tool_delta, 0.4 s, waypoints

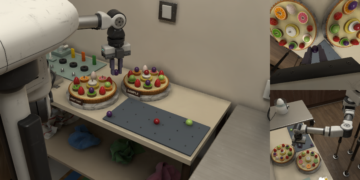R -63 593 1145, 0 100 -1, 89 0 45, 22. Base. Camera 729, 1 51 86, 100 -3 0

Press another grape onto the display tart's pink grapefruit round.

R591478508500501499489 B500500500
